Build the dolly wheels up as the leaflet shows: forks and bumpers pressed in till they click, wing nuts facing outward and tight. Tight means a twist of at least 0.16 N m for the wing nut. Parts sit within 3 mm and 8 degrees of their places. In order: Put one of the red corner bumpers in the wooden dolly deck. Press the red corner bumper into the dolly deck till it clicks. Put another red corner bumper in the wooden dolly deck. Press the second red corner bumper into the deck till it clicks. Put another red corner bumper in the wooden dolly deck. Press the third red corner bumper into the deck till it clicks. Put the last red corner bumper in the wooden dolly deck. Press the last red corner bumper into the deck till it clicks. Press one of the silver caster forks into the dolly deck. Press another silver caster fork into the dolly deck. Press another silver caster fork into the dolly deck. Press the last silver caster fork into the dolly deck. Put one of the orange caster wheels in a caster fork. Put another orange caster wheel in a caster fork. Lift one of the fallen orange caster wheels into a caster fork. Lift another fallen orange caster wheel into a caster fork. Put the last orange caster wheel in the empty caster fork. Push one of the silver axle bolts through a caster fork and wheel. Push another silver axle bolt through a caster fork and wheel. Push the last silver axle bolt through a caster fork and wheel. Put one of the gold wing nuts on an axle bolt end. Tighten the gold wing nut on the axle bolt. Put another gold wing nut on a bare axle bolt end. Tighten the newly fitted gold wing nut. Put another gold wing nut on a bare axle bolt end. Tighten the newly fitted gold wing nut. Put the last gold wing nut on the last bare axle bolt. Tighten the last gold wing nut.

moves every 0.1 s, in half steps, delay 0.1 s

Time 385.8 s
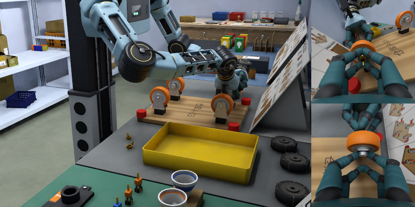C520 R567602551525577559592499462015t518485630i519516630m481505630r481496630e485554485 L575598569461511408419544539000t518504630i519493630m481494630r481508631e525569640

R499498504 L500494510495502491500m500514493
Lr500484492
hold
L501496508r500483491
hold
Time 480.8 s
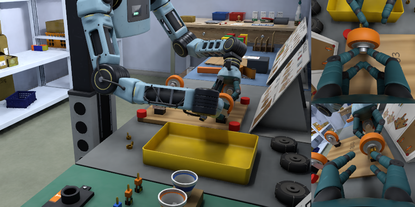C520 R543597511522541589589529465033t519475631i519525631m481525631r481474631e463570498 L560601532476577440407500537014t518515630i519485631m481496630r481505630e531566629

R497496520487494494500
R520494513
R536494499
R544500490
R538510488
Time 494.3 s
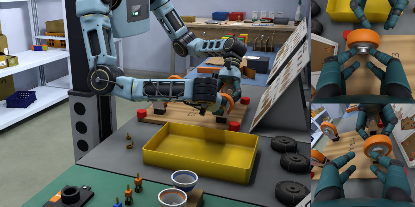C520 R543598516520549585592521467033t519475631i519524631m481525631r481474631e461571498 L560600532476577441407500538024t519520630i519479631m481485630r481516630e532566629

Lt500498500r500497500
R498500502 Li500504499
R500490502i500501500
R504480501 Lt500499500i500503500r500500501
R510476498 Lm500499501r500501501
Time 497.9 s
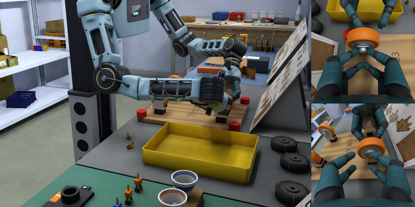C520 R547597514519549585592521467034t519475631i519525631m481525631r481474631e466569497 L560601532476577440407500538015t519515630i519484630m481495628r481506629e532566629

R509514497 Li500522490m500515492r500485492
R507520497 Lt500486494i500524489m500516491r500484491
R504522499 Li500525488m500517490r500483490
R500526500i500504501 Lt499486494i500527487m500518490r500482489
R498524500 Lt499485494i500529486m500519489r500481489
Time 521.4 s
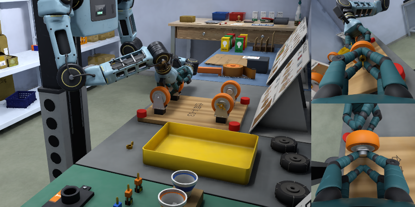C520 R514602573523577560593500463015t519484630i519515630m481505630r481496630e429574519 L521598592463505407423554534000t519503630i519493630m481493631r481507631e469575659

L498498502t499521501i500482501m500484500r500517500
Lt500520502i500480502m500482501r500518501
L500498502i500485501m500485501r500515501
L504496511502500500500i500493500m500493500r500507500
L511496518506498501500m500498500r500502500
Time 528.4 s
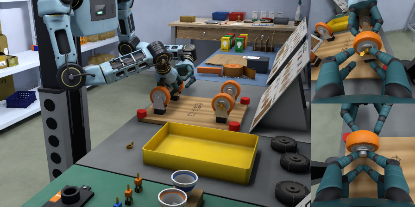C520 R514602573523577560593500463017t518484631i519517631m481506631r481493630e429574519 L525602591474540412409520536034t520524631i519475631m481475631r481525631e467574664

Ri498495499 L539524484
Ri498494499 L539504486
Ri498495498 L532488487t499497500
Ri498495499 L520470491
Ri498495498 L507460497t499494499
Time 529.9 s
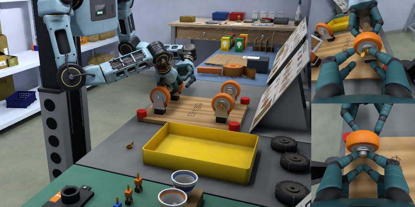C520 R514602573523577560593500463017t518483631i519517631m481506631r481493630e429574519 L524600591475540412409520535031t520522630i519475631m481475631r481525631e466574665

Ri498495499
Ri498495499
Ri498495499 Lt499501500
Ri498495499 Lt499499500
Ri498495499 L502502500
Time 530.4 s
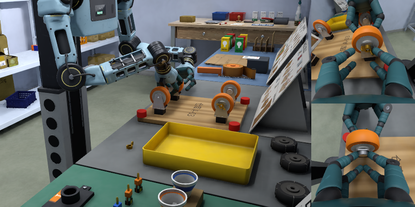C520 R514602573523577560593500463017t518484631i519517631m481506631r481493630e429574519 L525603591474540412409520536038t520528632i519475631m481475631r481525631e466574664

Ri498495499 L510510498t498498500
Ri498495498 L521516493t498498499
Ri498495498 L532516489t499497499
Ri498495498 L537512485t499495499
Ri498495499 L535498485t500494499
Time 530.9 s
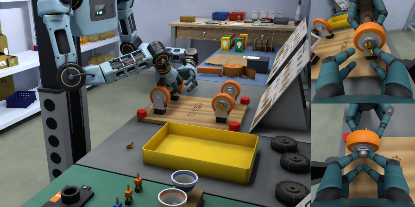C520 R514602573524577560593500463017t518484631i519517631m481506631r481493630e429574519 L528605590474540412409520536038t518529631i519475631m481475631r481525631e471574662

Ri498495499 L528484488t500494499
Ri498495499 L517472492t500493499
Ri498495499 L507464497
Ri498495499 L491460503t500494499
Ri498495499 L480458509t501494499
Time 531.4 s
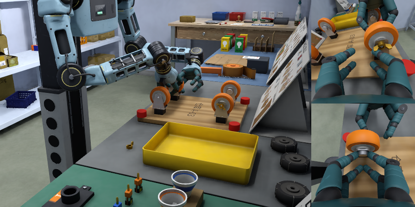C520 R514602573523577560593500463017t518483631i519516631m481506631r481493630e429574519 L532603588474540412409520536035t518526631i519475631m481475631r481525631e474574661

Ri498495499 L470464512
Ri498496499 L466472513
Ri498496499 L462486510t501502501
Ri498496499 L466496509t501506502
Ri498496499 Lt501510503
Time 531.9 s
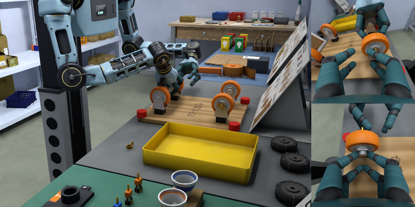C520 R514602573523577560593500464017t518483631i519516631m481506631r481493630e429574519 L528597590475540412409521535022t518513628i519475631m481475631r481525631e469574665

Ri498496499 L481502503t502515504
Ri498496499 Lt501517504
Ri498496499 Lt501519504
Ri498496499 Lt501521503
Ri498496499 Lt501522503
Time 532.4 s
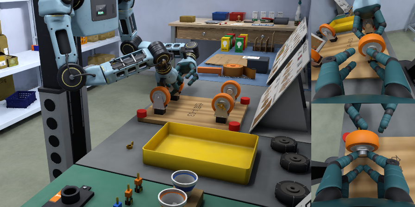C520 R514602573523577560593500464017t518483631i519516631m481506631r481493630e429574519 L527597591475540412409520535024t519515629i519475631m481475631r481525631e468574665

Rt500504499i499497500m500497499r500503499 Lt500516501
Rt500501500i500499500m500499500r500501500 L496500501
Rt500498500i500500499m500501500r500499500 Lt499500500
Rt500496500i500502499m500503500r500497500 Lt499491500
Rt500494500i500505500m500505500r500495500 Lt499489499
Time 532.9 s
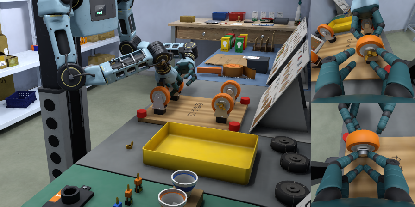C520 R514602573523577560593500463019t518483631i519517631m481507631r481493631e429574519 L526598591475540412409520536046t519536632i519475631m481475631r481525631e467574665

Rt500494500i500506500m500512500r500489500 Lt500490499
Rt501494500i500506500r500490500 Lt500492499
Rt501499500i500505500r500492500 Lt500492499
Rt500503500i500501500 Lt499492499
Ri500497500
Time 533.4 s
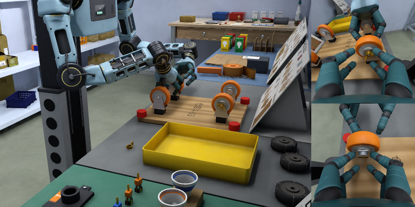C520 R514602574523577560593500463032t519476631i519524631m481519631r481482631e429574519 L525597591474540412409520536037t519528632i519475631m481475631r481525631e467574665

Rt500503500i500496500r500499500 Lt499492498
R500496498 L500500500
R500496498i500498500 L500500500t499492498
R500496498
L504500501
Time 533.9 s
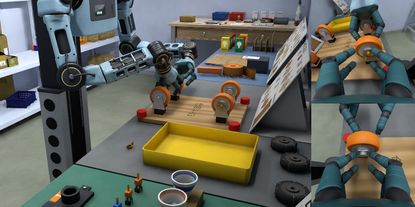C520 R514601574523577560593500463025t519479631i519521631m481520631r481481631e429574519 L525597591474540412409520536035t519526631i519475631m481475631r481525631e467574665

R498498500t500501499
Rt500501500 Lt499492499
L504502499
hold
Lt500492498
hold
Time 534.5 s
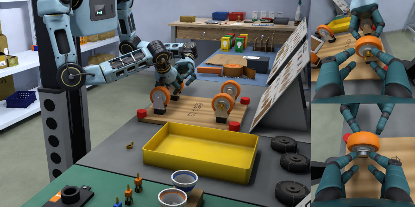C520 R514601574524577560593500463024t519480631i519520631m481520631r481481631e429574519 L525597591474540412409520536035t518526631i519475631m481475631r481525631e467574665

hold
hold
R502500498 Lt499492498
hold
hold
R502500500
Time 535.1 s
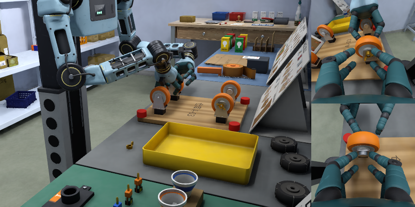C520 R514601573523577560593500463024t519480631i519520631m481520631r481481631e429574519 L525597591474540412409520536034t519525631i519475631m481475631r481525631e467574665

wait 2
Rt500501500i500496500m500495500r500505500 Lt499492498
hold
Ri500496500m500495500
Ri500501500m500495500r500505500
Rm500495500r500505500
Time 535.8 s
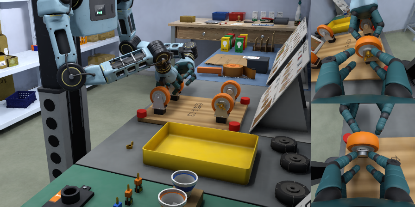C520 R514601573524577560593500463022t519480632i519518631m481515631r481485631e430574519 L525597591474540412409520536034t519525631i519475631m481475631r481525631e467574665

Rm500495500
Rm500495500r500505500
Rm500495500r500505500
Rm500495500
Rm500495500r500505500
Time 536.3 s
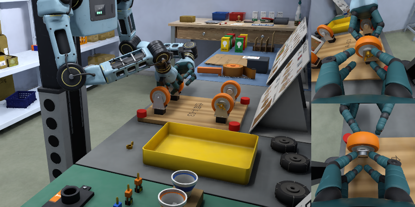C520 R514601574524577560593500463023t519480632i519520631m481508631r481492631e430574519 L525597591474540412409520536034t519525631i519475631m481475631r481525631e467574665

Rt500507498i500492498m500493497r500507497
Ri500491498m500493496
Rt500508498i500491497m500492496r500508496
Ri500492497m500492496
Rt500507498i500491497m500491496r500509496
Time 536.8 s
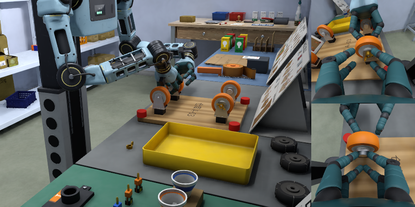C520 R514601573524577560593500463016t519483631i519516630m481506631r481494631e429574519 L525597591474540412409520536034t519525631i519475631m481475631r481525631e467574665

Rt500508497i500490497m500489495r500510495
Rt500509497i500489496m500488494r500512494
Ri500487496m500487494r500513494 Lt499493499
Rt500510496i500486495m500486493r500514493
Rt500511496i500485494m500484492r500515492 L504504501
Ri500484493m500483491r500516491 L502510502
Rt500512495i500483492m500482490r500517490 L500516502
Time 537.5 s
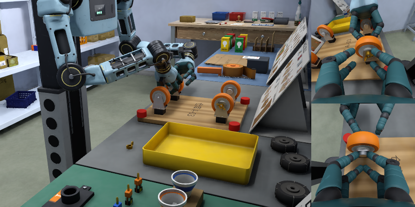C520 R514601573524577560593500463015t519484631i519515630m481505631r481494630e429574519 L525597591474540412409520536034t519525631i519475631m481475631r481525631e467574665

Rt500513495i500482492m500481489r500519490 L500520502
Rt500514494i500481491m500480488r500519489 L502524500
Ri500480491m500479488r500520489 L504528499
L506526499t498494498
Rt500516493i500477489m500477486r500523486
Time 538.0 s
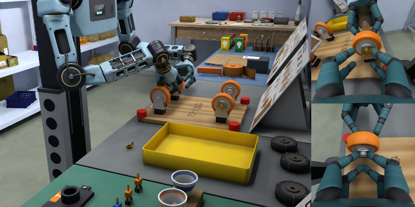C520 R514601573523577560593500463014t519485630i519515630m481505630r481495630e430574519 L524601591474540412409520536031t518522631i519475631m481475631r481525631e467574665

Rt500517493i500476489m500476485r500524486 L500506500
Ri500475488m500475484r500525485 Lt499497499
Rt500518492i500474487m500474483r500526484 Lt500498500
Rt500519492i500473486m500473482r500527483 Lt500499500
Rt500520491i500472485m500472481r500527482
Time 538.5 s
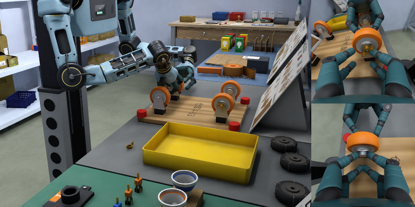C520 R514601573523577560593500464014t518484630i519515630m481505630r481495630e429574519 L525602591474540412409520536031t517522630i519475631m481475631r481525631e467574665

Rt500510496i500485494m500485492r500515492 L503498507t500500501
Rt500499500i500501500m500501500r500499500 L507496519t501500501
Rt500498500i500502500m500502500r500498500 L517486519t501501501
Rt500496500i500504500m500504500r500496500 L529470506t501501500
Rt500496500i500504500m500504500r500496500 L530464486t501502500
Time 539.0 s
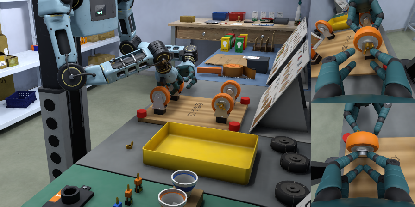C520 R514601573523577560593500464018t518482630i519516630m481507631r481493631e430574519 L527601593475540412409520536032t518523631i519475631m481475631r481525631e467574666

Ri500504500 L516472472t500502500
Rt500497500i500502500m500502500 L498484471
Ri500498500 L484494483t500501500
L479498495
Rt500501500i500498500m500504500r500496500 L479502503
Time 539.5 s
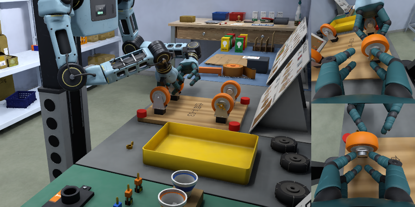C520 R514601573523577560593500463024t518478630i519518630m481510631r481489631e429574519 L528597590475540412409520536034t518525631i519475631m481475631r481525631e470574664

Rt500503500i500500501m500509500r500492500 L481504505
Rm500508500 L485504504
L487504504
Rt500502500
hold
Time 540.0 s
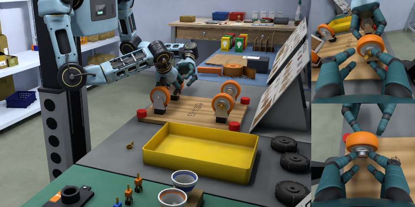C520 R514601574523577560593500463023t518480630i519519631m481518631r481482631e429574519 L526598591475540412409520535033t519524631i519475631m481475631r481525631e467574665

hold
Rt500502500i500500499
hold
hold
Rt501502500
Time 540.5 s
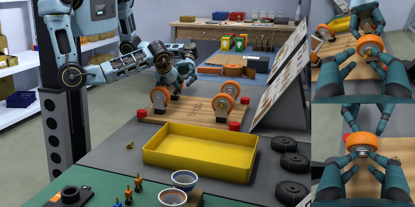C520 R514601573523577560593500464022t518481631i519519630m481519631r481481631e429574519 L525598591475540412409520536034t519525631i519475631m481475631r481525631e467574665

Rt501500500i500497500m500496500r500504500
Ri500497501
Rt500499500m500496500
Ri500501500m500496500r500504500
Ri500502500m500496500r500504500
Rm500496500 L498500500
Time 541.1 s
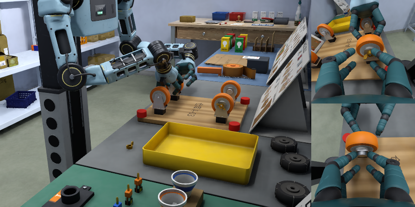C520 R514601573523577560593500463021t519479631i519517631m481515631r481485631e429574519 L525598591475540412409520536034t519525631i519475631m481475631r481525631e467574665

Rm500496500r500504500
Rm500496500r500504500
Rm500496500r500504500
Rm500496500r500504500
Rm500496500r500504500
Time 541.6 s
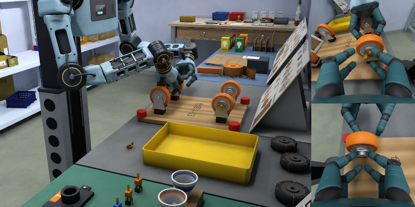C520 R514601573523577560593500463023t519480631i519519631m481509631r481491631e429574519 L525598590475540412409520536034t519525631i519475631m481475631r481525631e467574665

Rm500496500r500504500
Rt500506499i500492498m500493497r500507497
Rt500506498m500493496
Rt500506498i500491497m500492496r500507496
Rt500506498m500492496r500508496
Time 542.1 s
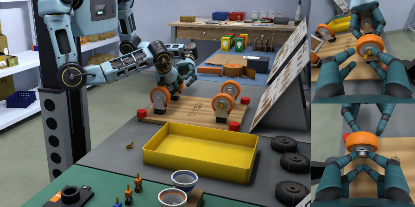C520 R514601573523577560593500463018t519482631i519516630m481506631r481494631e429574519 L525598590475540412409520536034t519525631i519475631m481475631r481525631e467574665

Ri500491497m500491496r500509496
Rt500506498i500490496m500490495r500510495
Rt500507498i500489497m500488495r500511495
Rt500508498i500488496m500487494r500512494
Rt500509497i500487495m500486493r500514493
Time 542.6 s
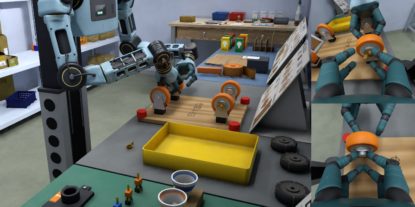C520 R514601573523577560593500463016t519482630i519515630m481506630r481494630e429574519 L525598590475540412409520536034t519525631i519475631m481475631r481525631e467574665

Rt500510496i500486494m500485492r500515492
Ri500485494m500484492r500516492 L496502501
Rt500511496i500484493m500483491r500517491 L494506501
Rt500512496i500482492m500482490r500518490 L493512503
Ri500481491m500481489r500519489 L494516501
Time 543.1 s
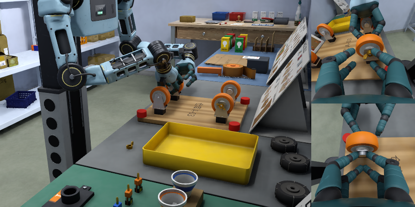C520 R514601573523577560593500463015t518483630i519514630m481505630r481494630e429574519 L525598591475540412409520536034t519525631i519475631m481475631r481525631e467574665

Rt500513496i500480491m500480489r500520489 L496522501
L498524500e498504490
Lt499503501
Rt500516493i500478489m500476485r500524486 L500514500
Ri500477488m500475484r500525484 Lt498503501
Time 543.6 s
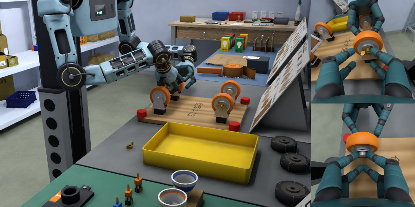C520 R514601573524577560593500463014t518483631i519514630m481505630r481495630e429574519 L525601591474539412409520535032t520523631i519475631m481475631r481525631e467574664

Rt501517492i500476487m500474483 Lt498504501
Rt501518492i500475487r500526483
Rt501519491i500474486m500473481r500527482
Rt500515494i500479490m500478487r500522487 L500506500t498502501i500504500m500505500r500495500
R498502498t500505498i500493497m500492496r500508496 L500498502t498501501
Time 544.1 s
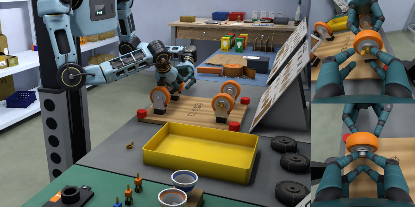C520 R514601573524576560593500463014t519484630i519513629m481505630r481495630e429574519 L525601591474539412409520535033t520524631i519475631m481475631r481525631e467574664

R499504496t500498500i500501500m500501500r500499500 L501486508i500504500r500495500
R497504493t500496500i500503500m500503500r500497500 L507484521i500504500m500504500r500495500
R496502489t500495500i500505500m500505500r500495500 L513482536i500504500m500503500
R491492480i500504500 L518476553t500490497i500511497m500511497r500488496
R486476472i500502500 L524468556t500479492i500526488m500526488r500473487
